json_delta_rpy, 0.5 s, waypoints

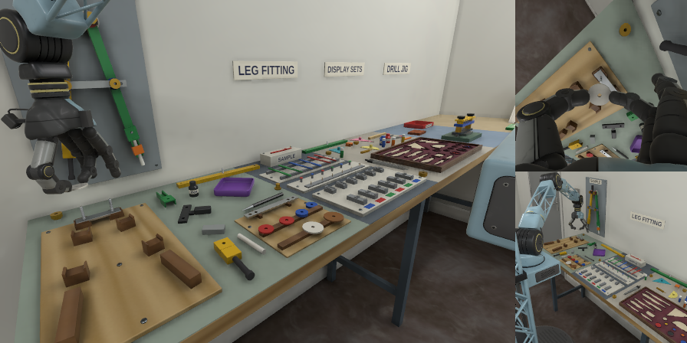R 784 470 103, -1 0 -100, 71 -70 0, 30, tips 0 -31 158, 30 95 176, 0 23 162, -30 95 176. Camera 140 532 297, 71 -63 -33, -67 -74 -4

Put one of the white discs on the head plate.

{"arm": {"position": {"x": 2.2, "y": 1.4, "z": -5.3}, "rotation": {"roll": 0.3, "pitch": -0.3, "yaw": -0.1}, "grip": 0.10, "thumb": {"thumb_x": 0.0, "thumb_y": 3.0, "thumb_z": -1.0}, "index": {"index_x": 0.0, "index_y": 9.6, "index_z": -5.3}, "middle": {"middle_x": 0.0, "middle_y": -4.0, "middle_z": -2.0}, "ring": {"ring_x": 0.0, "ring_y": 8.9, "ring_z": -4.3}}}
